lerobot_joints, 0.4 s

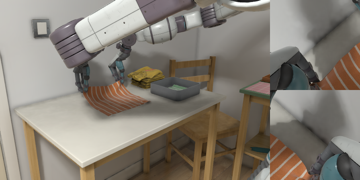R joints 86 40 -88 77 64 -60 41, 807 -233 64, -29 -1 -96, 96 4 -29, 0, tips 21 50 154, 32 64 155, 6 61 154. L joints 79 17 -73 65 53 -68 30, 836 0 65, -27 8 -96, -92 27 28, 0, tips 21 -52 151, 30 -67 154, 6 -66 152. Torso joints 526. Camera -117 753 439, 61 -73 -30, -77 -64 0
{"right_j1.pos": 85.9, "right_j2.pos": 40.0, "right_j3.pos": -88.0, "right_j4.pos": 76.7, "right_j5.pos": 63.8, "right_j6.pos": -60.0, "right_j7.pos": 40.9, "right_grip.pos": 0, "right_thumb_x.pos": 21.2, "right_thumb_y.pos": 49.5, "right_thumb_z.pos": 153.6, "right_index_x.pos": 31.7, "right_index_y.pos": 63.9, "right_index_z.pos": 155.3, "right_middle_x.pos": 6.1, "right_middle_y.pos": 61.2, "right_middle_z.pos": 154.3, "left_j1.pos": 78.9, "left_j2.pos": 17.1, "left_j3.pos": -72.6, "left_j4.pos": 64.7, "left_j5.pos": 52.7, "left_j6.pos": -68.2, "left_j7.pos": 30.5, "left_grip.pos": 0, "left_thumb_x.pos": 21.0, "left_thumb_y.pos": -51.6, "left_thumb_z.pos": 151.1, "left_index_x.pos": 29.6, "left_index_y.pos": -67.3, "left_index_z.pos": 154.0, "left_middle_x.pos": 6.1, "left_middle_y.pos": -66.0, "left_middle_z.pos": 152.3, "t1.pos": 526.2}

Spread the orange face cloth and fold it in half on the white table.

{"right_j1.pos": 86.0, "right_j2.pos": 43.5, "right_j3.pos": -87.7, "right_j4.pos": 84.3, "right_j5.pos": 59.3, "right_j6.pos": -59.8, "right_j7.pos": 46.2, "right_grip.pos": 0, "right_thumb_x.pos": 22.8, "right_thumb_y.pos": 68.9, "right_thumb_z.pos": 146.5, "right_index_x.pos": 29.4, "right_index_y.pos": 49.6, "right_index_z.pos": 149.3, "right_middle_x.pos": 6.6, "right_middle_y.pos": 55.4, "right_middle_z.pos": 151.3, "left_j1.pos": 77.9, "left_j2.pos": 21.0, "left_j3.pos": -72.3, "left_j4.pos": 73.5, "left_j5.pos": 49.5, "left_j6.pos": -68.4, "left_j7.pos": 35.1, "left_grip.pos": 0, "left_thumb_x.pos": 23.4, "left_thumb_y.pos": -61.9, "left_thumb_z.pos": 147.4, "left_index_x.pos": 29.5, "left_index_y.pos": -58.0, "left_index_z.pos": 150.9, "left_middle_x.pos": 6.1, "left_middle_y.pos": -65.2, "left_middle_z.pos": 152.1, "t1.pos": 526.1}
